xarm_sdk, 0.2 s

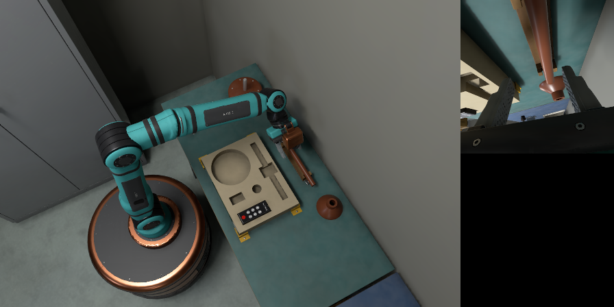R 692 -132 933, 9 -62 -78, 100 4 9, 61. Camera 276 -624 2209, 14 41 -90, 91 -42 -5
arm.set_servo_cartesian([691.6, -132.2, 932.7, 173.8, 38.4, 88.6])
arm.set_gripper_position(470)

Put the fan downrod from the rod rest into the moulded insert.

arm.set_servo_cartesian([707.5, -122.5, 931.3, 173.9, 38.4, 87.7])
